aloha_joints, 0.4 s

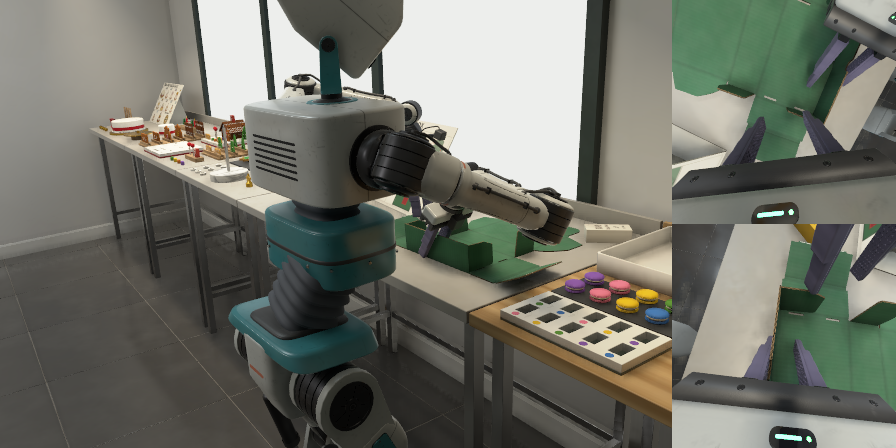R joints 62 17 -80 99 67 -63 -12, 412 113 18, 6 54 -84, 100 -2 6, 37. L joints 107 48 -113 104 101 -71 -9, 467 207 95, 5 -12 -99, -88 -48 1, 70. Torso joints 350. Base. Camera -599 -1045 582, 51 81 -30, 83 -55 -6
[1.867, 0.844, -1.968, 1.820, 1.757, -1.230, -0.159, 0.55, 1.084, 0.303, -1.393, 1.729, 1.176, -1.093, -0.215, 0.29, 0.350, 0.000, 0.000, 0.000]

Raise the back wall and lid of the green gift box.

[1.878, 0.652, -1.942, 1.572, 1.846, -1.373, -0.572, 0.55, 1.077, 0.294, -1.401, 1.699, 1.179, -1.089, -0.229, 0.28, 0.350, 0.000, 0.000, 0.000]
